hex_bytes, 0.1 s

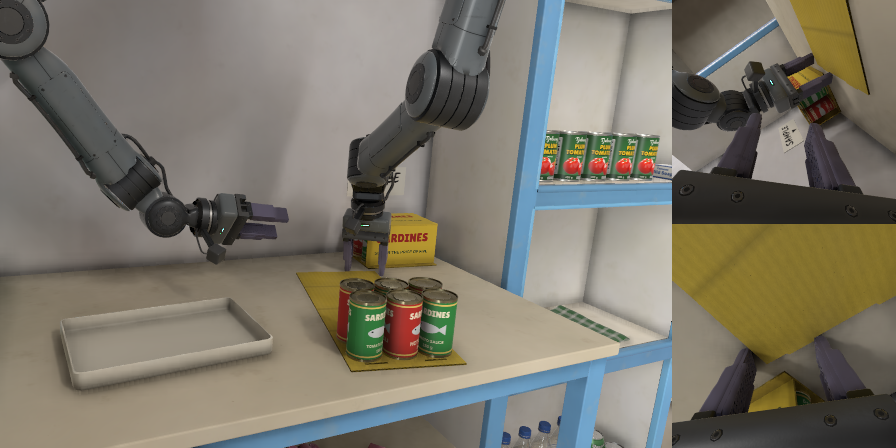R 83 346 1141, 4 98 20, -98 0 19, 62. L -100 237 1025, 87 13 48, -41 72 55, 46. Base. Camera 361, 1 22 98, 100 -6 0

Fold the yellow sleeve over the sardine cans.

7EF8007B57E780C80561F8457FA81D8847E8793820800800800
